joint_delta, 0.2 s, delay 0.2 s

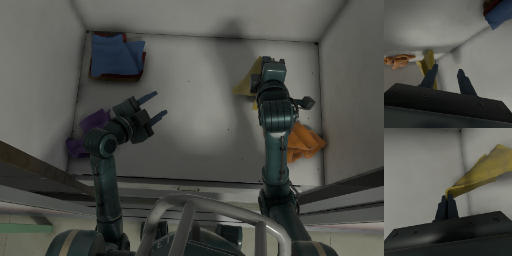R joints 32 -2 -14 120 -9 -96 101, 554 -158 1085, 83 -2 -55, -55 0 -83, 3. L joints 4 -3 2 125 33 -80 116, 475 114 960, 66 -55 -51, 75 50 44, 47. Torso joints 426. Base. Camera 146 14 1916, 27 0 -96, 5 -100 1

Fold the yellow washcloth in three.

R555460462495465438513498 L484523526511604516553500 B500500500
